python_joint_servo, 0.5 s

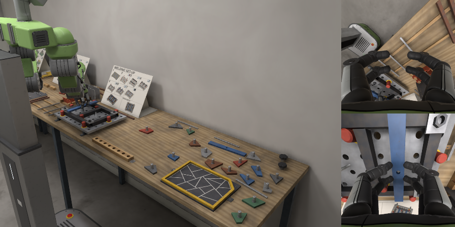R joints -52 42 5 56 133 129 97, 429 253 87, 1 0 -100, 2 100 0, 22, tips 19 -19 146, 18 19 146, -18 19 146, -18 -19 146. L joints 61 -20 83 50 62 -151 -134, 277 553 154, 0 0 -100, 70 71 0, 33, tips 18 25 130, 18 -24 131, -18 -24 131, -18 25 130. Torso joints 792. Base. Camera -615 -1418 873, 69 59 -41, 65 -76 0
right.servo_j([-0.914, 0.730, 0.095, 0.974, 2.325, 2.253, 1.695])
right.gripper.move(0.022)
right.move_thumb(0.019, -0.019, 0.146)
right.move_index(0.018, 0.019, 0.146)
right.move_middle(-0.018, 0.019, 0.146)
right.move_ring(-0.018, -0.019, 0.146)
left.servo_j([1.068, -0.350, 1.457, 0.879, 1.090, -2.627, -2.332])
left.gripper.move(0.033)
left.move_thumb(0.018, 0.025, 0.130)
left.move_index(0.018, -0.024, 0.131)
left.move_middle(-0.018, -0.024, 0.131)
left.move_ring(-0.018, 0.025, 0.130)
torso.move(0.792)
base.move(0.000, 0.000, 0.000)

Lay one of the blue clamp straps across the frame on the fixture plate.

right.servo_j([-0.915, 0.733, 0.074, 0.965, 2.355, 2.207, 1.725])
right.gripper.move(0.007)
right.move_thumb(0.019, -0.009, 0.142)
right.move_index(0.018, 0.004, 0.140)
right.move_middle(-0.019, 0.004, 0.140)
right.move_ring(-0.019, -0.004, 0.140)
left.servo_j([1.068, -0.351, 1.457, 0.880, 1.090, -2.627, -2.332])
